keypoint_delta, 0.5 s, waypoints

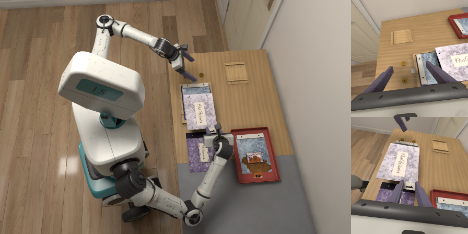R 197 1305 540, -6 75 66, 100 0 9, 39. L 107 1268 870, 60 80 5, 9 0 -100, 116. Base. Camera 2193, 1 91 42, 100 -1 0

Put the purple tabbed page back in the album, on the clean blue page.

R492512583540499505462498498 L500500500500500500501501500 B500500500
